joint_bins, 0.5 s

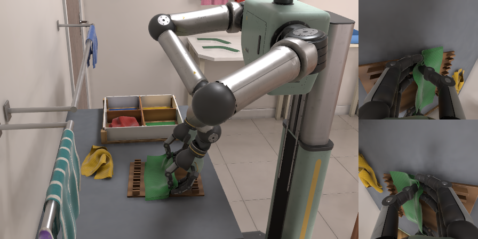R joints 89 -4 -132 117 -69 -42 40, 396 -39 36, 46 -4 -89, -88 9 -46, 0, tips 0 -8 143, 23 3 145, 0 10 148, -23 3 144. L joints 81 35 -126 126 -51 -56 -17, 412 148 35, 45 -4 -89, 88 -10 46, 0, tips 0 9 143, 23 -1 145, 0 -9 147, -23 -2 145. Torso joints 803. Base. Camera 571 1188 800, -15 -89 -44, -99 15 3

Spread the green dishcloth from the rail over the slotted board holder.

125 125 127 128 125 125 134 0 128 128 128 128 128 128 128 128 128 128 128 128 126 129 124 129 136 122 123 1 128 128 128 128 128 128 128 128 128 128 128 128 128 128 128 128
